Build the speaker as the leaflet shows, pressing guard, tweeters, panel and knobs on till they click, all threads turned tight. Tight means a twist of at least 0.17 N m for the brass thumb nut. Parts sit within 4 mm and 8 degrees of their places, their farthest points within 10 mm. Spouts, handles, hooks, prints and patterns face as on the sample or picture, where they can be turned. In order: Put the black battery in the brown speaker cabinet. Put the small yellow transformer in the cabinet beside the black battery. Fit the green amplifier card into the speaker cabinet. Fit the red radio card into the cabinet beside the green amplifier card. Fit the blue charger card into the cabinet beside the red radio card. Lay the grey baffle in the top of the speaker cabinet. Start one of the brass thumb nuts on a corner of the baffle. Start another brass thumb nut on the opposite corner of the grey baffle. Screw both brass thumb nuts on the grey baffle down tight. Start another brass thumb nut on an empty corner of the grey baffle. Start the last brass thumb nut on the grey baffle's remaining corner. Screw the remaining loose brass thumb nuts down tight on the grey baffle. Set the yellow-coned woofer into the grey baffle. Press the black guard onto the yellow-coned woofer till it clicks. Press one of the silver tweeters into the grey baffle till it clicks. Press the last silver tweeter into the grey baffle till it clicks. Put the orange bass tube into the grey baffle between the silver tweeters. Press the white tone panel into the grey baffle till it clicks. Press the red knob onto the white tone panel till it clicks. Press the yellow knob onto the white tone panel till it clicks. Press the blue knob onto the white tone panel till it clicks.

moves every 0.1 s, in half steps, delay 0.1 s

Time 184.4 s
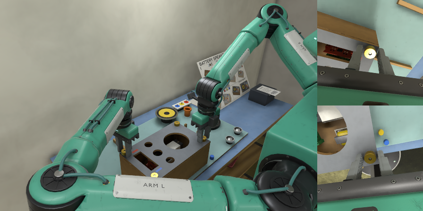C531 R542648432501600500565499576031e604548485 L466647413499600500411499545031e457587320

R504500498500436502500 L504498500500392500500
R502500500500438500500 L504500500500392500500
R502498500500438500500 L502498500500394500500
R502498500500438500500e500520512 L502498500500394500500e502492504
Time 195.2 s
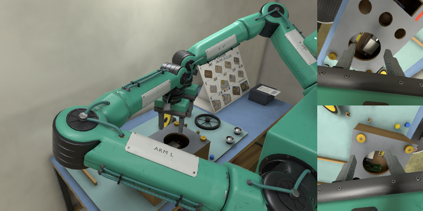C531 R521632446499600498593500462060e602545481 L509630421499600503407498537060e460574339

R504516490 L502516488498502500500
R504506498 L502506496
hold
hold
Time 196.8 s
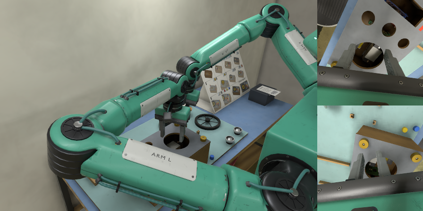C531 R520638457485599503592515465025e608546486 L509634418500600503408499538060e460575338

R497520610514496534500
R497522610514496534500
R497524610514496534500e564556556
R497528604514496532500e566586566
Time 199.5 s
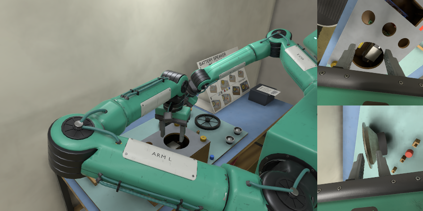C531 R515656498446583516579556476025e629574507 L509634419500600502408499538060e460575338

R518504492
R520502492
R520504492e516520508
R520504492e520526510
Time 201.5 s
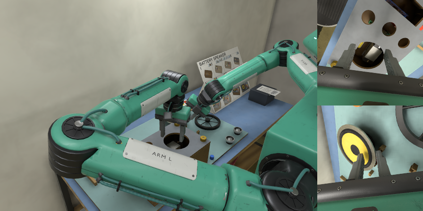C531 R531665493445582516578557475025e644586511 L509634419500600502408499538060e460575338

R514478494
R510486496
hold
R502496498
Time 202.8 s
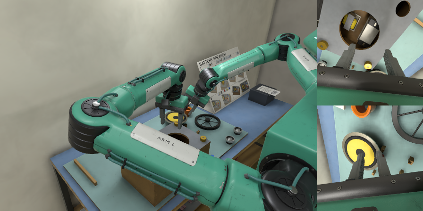C531 R531659501467594511586535462032e637579509 L510634444500600503411499545060e465576360

R486502552484512470500 L501512608502504500500e535518590
R486504548482514472500 L501518608502504500500e539524590
R488504540482514472500 L499526608502506500500e543528588
R494502524484512476500 L499538604504506500500e545534584
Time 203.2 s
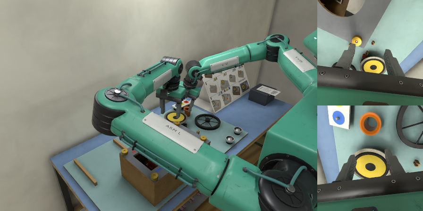C531 R528660511488599501587511451060e625580508 L510638467501600503412500548060e474580379

R500500510488510482500 L499550596504506500500e547542580
R502498502494506490500 L500566574504508500500e540550566
L502576550e528554546
L500570524502504500500e516546528
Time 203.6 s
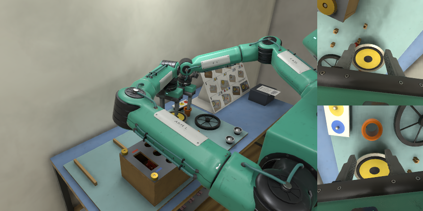C531 R528660513497600495585500447060e620581507 L510652484502600504415500552060e482589393

L498550506
L500524498
hold
L500498498
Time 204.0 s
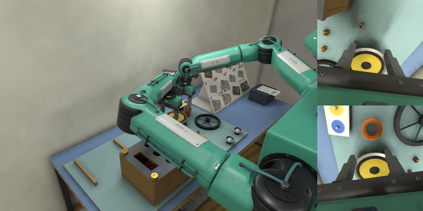C531 R528660513497600495585500447060e620581507 L510659485502600504415500553060e482593394

hold
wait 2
L498498496
L496496494
hold
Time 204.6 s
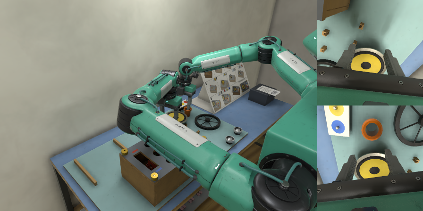C531 R528660513497600495585500447060e620581507 L510659485502600504415499553060e482593393

hold
hold
R502504498 L502504496
R502512498 L502512496
R500524500 L500524498
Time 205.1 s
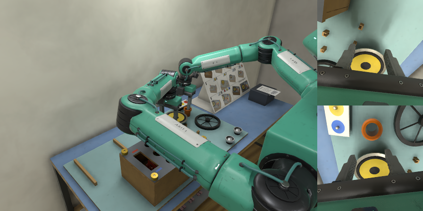C531 R528661513497600495585500447060e620582507 L510660485502600504415499553060e482594393

R500532500500500498500 L500532498
R502528498 L502528498
R500518496 L502518498
R498506494 L504506500
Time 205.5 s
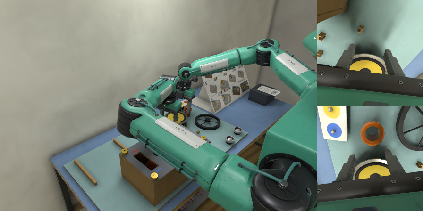C531 R528667513498600495585499447060e619585508 L510666485502600504415499553060e482597394

R496500490 L504500502
R496498488 L506498506
R494498488 L506498508
R494496490 L506498508
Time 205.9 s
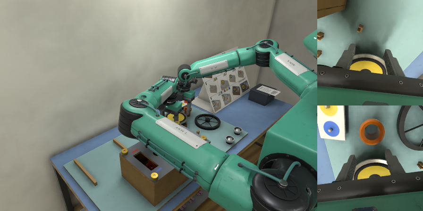C531 R528668512498600495585499447060e618585507 L511667486502600504415499553060e483598395

R494496490 L506496506
R494490488500500502497 L506492504
R494482488500500502496 L506484504e506488504
R494478488498498502509 L508478504e506486504
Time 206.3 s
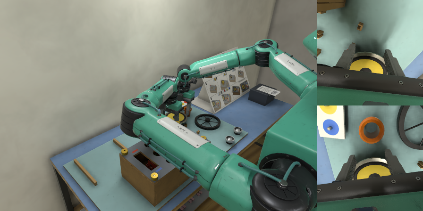C531 R527668512498600496584499446061e618584507 L511666487501600503415499553060e484597396

R496476488498498502490 L508476502e504494504
R496484488498498502490 L508482502
R494490486496498502507
hold
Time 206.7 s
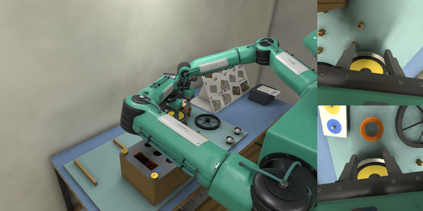C531 R527665512498600497585500447053e618583507 L511664487501600502415499553060e484595396

L508492506
R496496488498498502500
hold
hold
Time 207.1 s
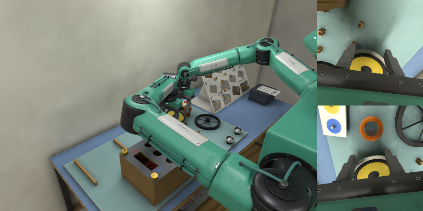C531 R527665512498600496584500446060e618583507 L511664487501600502415499552060e484595396

R494498488498498502504 L508498504504504498504
R494502488 L508502504
R496508488 L508506504
R498514486 L510510502
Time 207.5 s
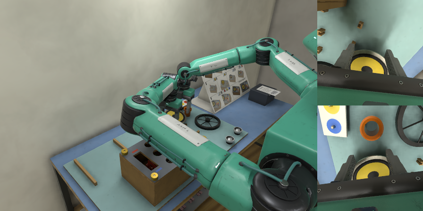C531 R527665512498600497584500445064e618583507 L510664487501600503415499552064e484596396

R496512486 L510510502
R496506488 L508506502
hold
R496500488496496502492 L508500502504504498492
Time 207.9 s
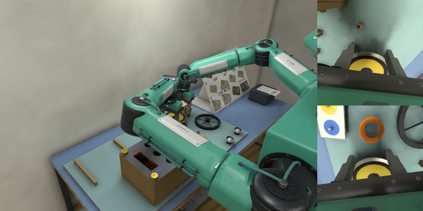C531 R527668512498600497584500445064e618584507 L511666487501600503415499552064e484597396

hold
hold
R494498486498496502500 L510500504502502498500
hold
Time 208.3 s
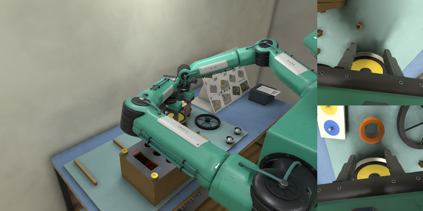C531 R527668512498600496584500446059e618585507 L510666487501600504415499552056e484597396

R494496486 L508496504
R496492486 L508492504
R496486486 L510486504
R494478486 L510480504
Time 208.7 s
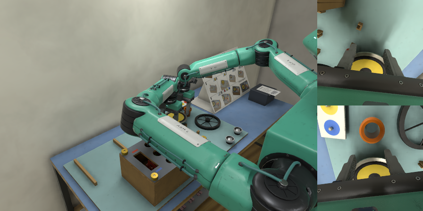C531 R527668512498600496584500446059e618584507 L511666487500600503415499553056e484597396

R494478486 L508478502
R494482486 L508482502
L508488504
hold
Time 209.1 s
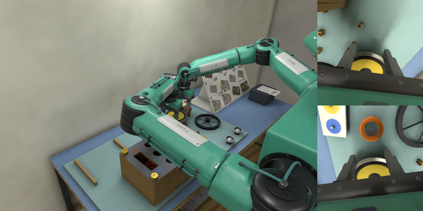C531 R527665512498600497584500446059e618583507 L511664487500600503415499552056e484596396

hold
L508492504
L508490504
R494486486 L508484504
R494478486 L508474504
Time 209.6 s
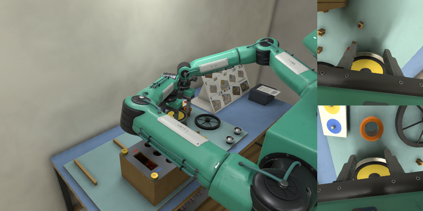C531 R527664512498600497584500446059e618583507 L511663487500600503415499552056e484595396

R494460486 L508458502
R494444484 L510444500e502476498
R492428478498494502500 L510430494504500498500e500466494
R492420470 L508420486504498498500e494464486
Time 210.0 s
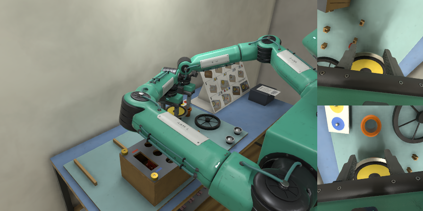C531 R527655511498600497585500447059e620579506 L511654486500600503414499552056e484590395

R490418458496494502500 L508416474504498498500e488460478
R490422450496494502500 L506420466504498498500e484460470
R490426440496494502500 L506426456504498498500e478462462
R490434430496494502500 L506434446504498496500e474466456
